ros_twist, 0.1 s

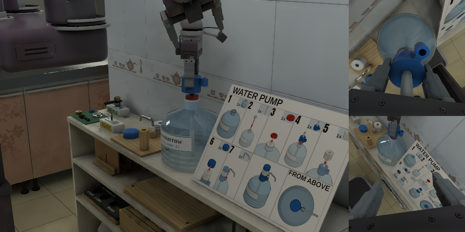R 300 -281 452, 56 39 -73, 80 -48 36, 94. L 487 -26 265, -1 0 -100, -75 -66 0, 59. Base. Camera -337 -1069 583, 56 77 -31, 81 -59 -1

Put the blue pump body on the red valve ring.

right_twist: {linear: {x: 0.000, y: 0.000, z: 0.000}, angular: {x: 0.00, y: 0.00, z: 0.00}}
right_gripper: {position: 0.094}
left_twist: {linear: {x: 0.000, y: 0.001, z: -0.069}, angular: {x: 0.00, y: 0.00, z: 0.00}}
left_gripper: {position: 0.049}
cmd_vel: {linear: {x: 0.000, y: 0.000}, angular: {z: 0.00}}
